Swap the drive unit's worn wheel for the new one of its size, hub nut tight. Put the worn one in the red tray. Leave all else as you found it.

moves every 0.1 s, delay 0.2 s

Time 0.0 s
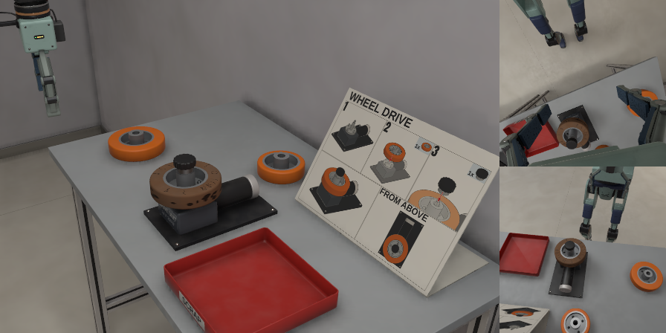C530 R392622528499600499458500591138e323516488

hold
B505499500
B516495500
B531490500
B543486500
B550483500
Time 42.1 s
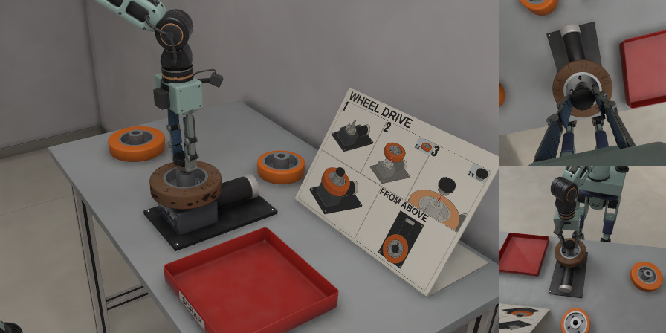C530 R461653527500600500558499419048e383541526

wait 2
R498500502500477500500
R498500502500455500500
R498500502500447500500
R498500502499447500500
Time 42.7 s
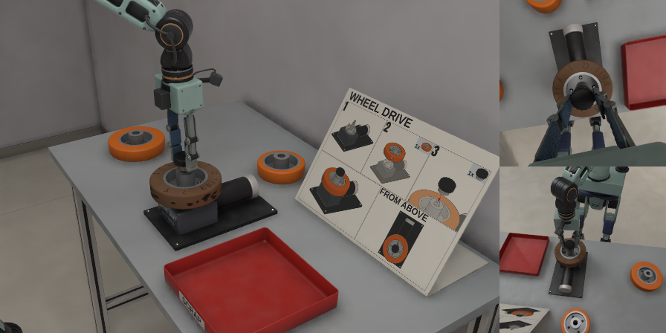C530 R461653527500600500569500427048e383540525

R498499503499446500500
R498499503500446500500
R497499502500446499500
R497499502500446499500
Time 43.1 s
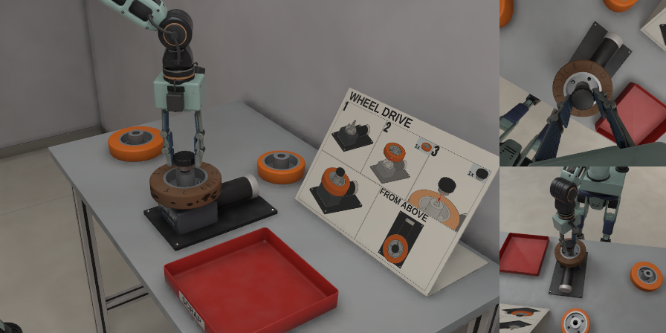C530 R461653527500600499600500508048e386537517

R497499502501446500500
R497499502501446500500
R497499502500447500500
R497499502500447500500
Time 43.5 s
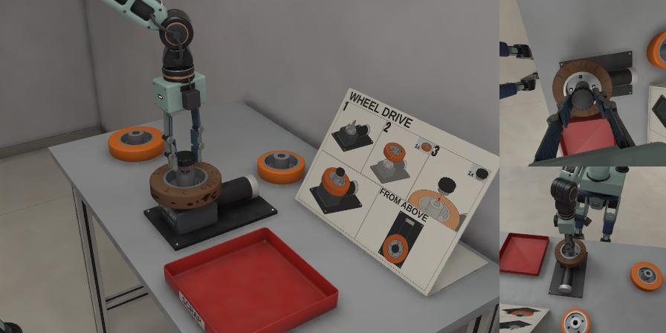C530 R461653527500600499563500578048e389535510

R496499501500447501500
R496498501500446501500
R496498501499445501500
R497498500499446500500
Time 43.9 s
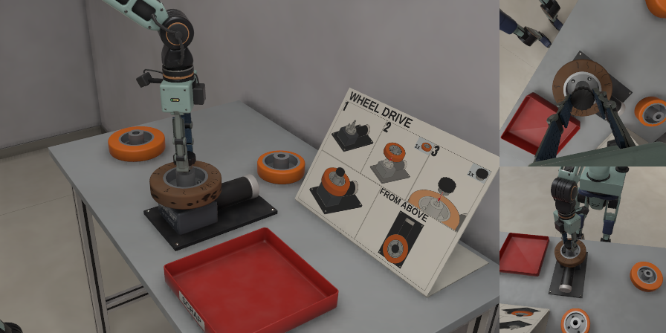C530 R461653527501600500488500599048e391534504

R497498500499446500500
R497498500498447500500
R497498500498447500500
R497498499498446499500
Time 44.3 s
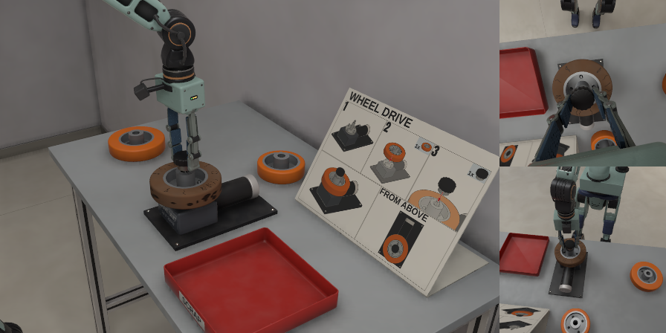C530 R461653528500600501420499560048e394534498

R497498499499446499500
R498498499499447499500
R498498499499447499500
R498498499500446498500
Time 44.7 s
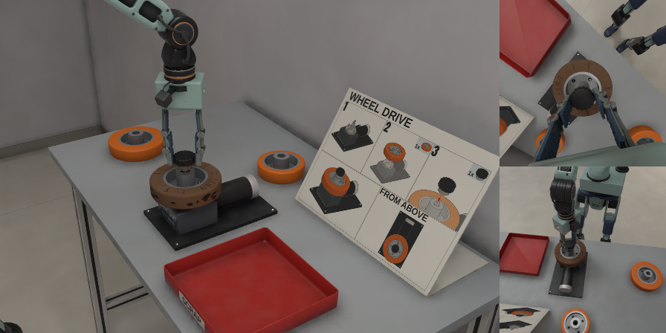C530 R461653528499600500400499493048e396534493

R498498499500446499500
R499498499500446499500
R499498499500447499500
R499498499500450500500
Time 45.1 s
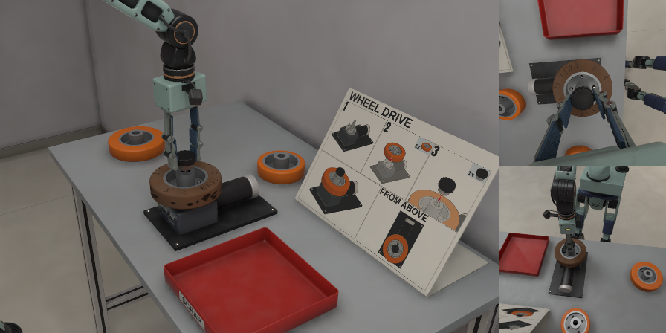C530 R461653528499600499436499423048e398535488

R500497500500469500500
R501495500500490500500
R500496500
hold
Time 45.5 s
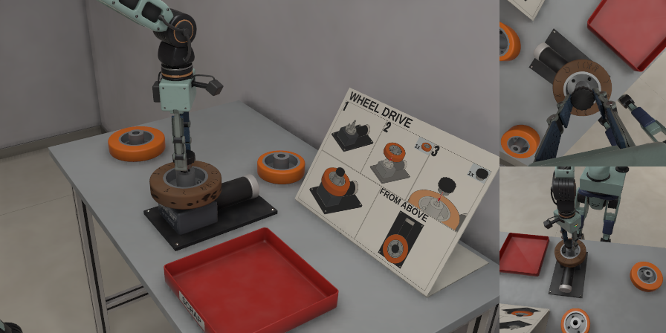C530 R461652527500600500497500400048e400536482

hold
R499492503500502500500
R497485508500504500500
R493486518500509500500
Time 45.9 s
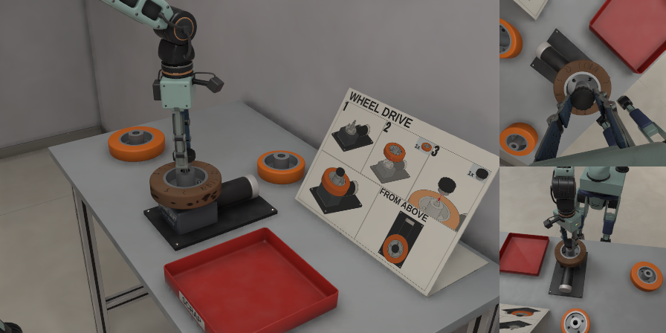C530 R461651527500600500498500400048e399535482

R489492528500514500500
R488497535500517500500
R486499539500518500500
R485500539501518500500
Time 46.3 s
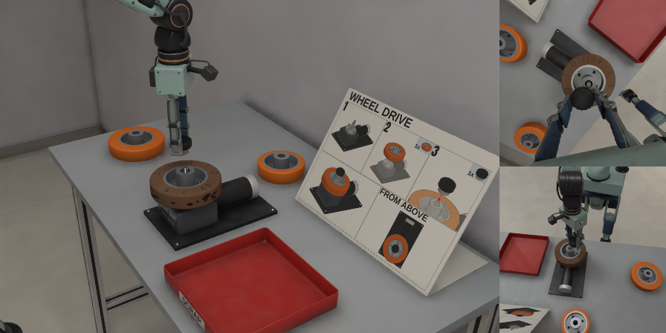C530 R457646537500600500482500402048e397534489

R486501538501518500500
R487506537501518500500
R488515533501517500500
R492526524501517500500
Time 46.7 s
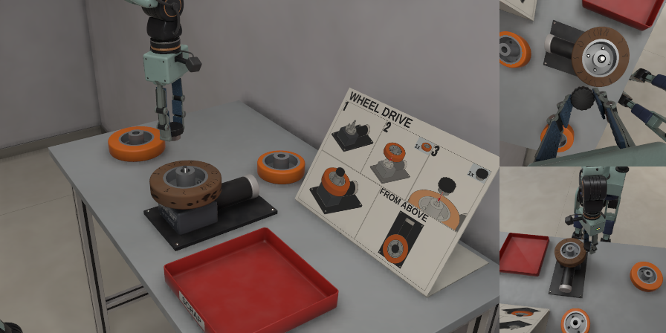C530 R451646554500600500455500411048e396536499

R496534513500518500500e505513521
R498539505501518500500
R499540502501518500500
R500540499500518500500
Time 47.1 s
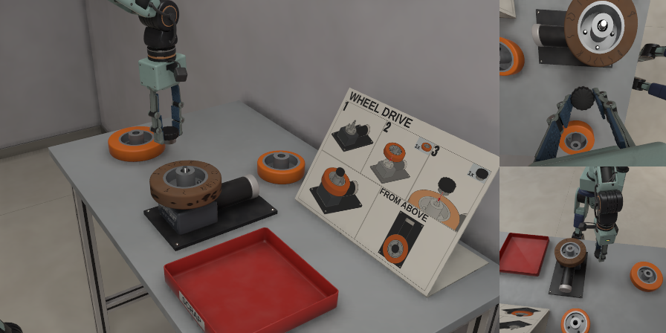C530 R447659563499600500433499426048e398542508

R501540500500517499500
R500535501501515499500
R500532500501512500500
R501526499500506500500
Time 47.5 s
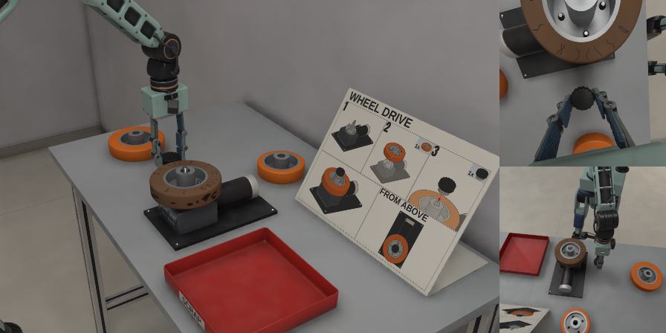C530 R447677563500600500415500447048e402550514

R500521500
R499515500
R500509500
R500504500
